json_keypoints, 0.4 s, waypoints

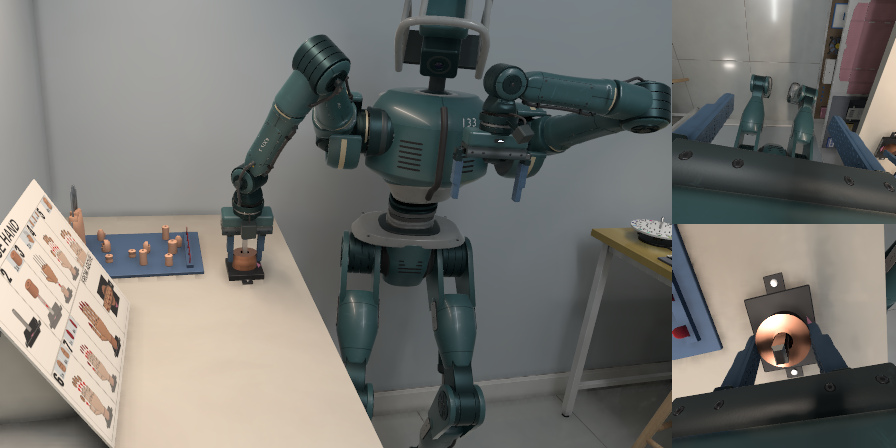R 151 -425 42, -23 -5 -97, -20 98 0, 54. L 350 45 280, 0 0 -100, 0 -100 0, 110. Base. Camera 1390 -327 586, -94 8 -34, 6 100 7
{"right": {"points": [178.6, -419.1, 158.7, 158.2, -461.5, 42.2, 143.2, -388.8, 42.0]}, "left": {"points": [349.6, 44.7, 400.3, 349.6, -20.3, 280.3, 349.6, 109.7, 280.3]}, "base": [0.0, 0.0, 0.000]}

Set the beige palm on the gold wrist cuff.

{"right": {"points": [178.6, -418.9, 161.7, 159.7, -468.3, 45.2, 141.8, -381.8, 45.0]}, "base": [0.0, -0.1, 0.000]}
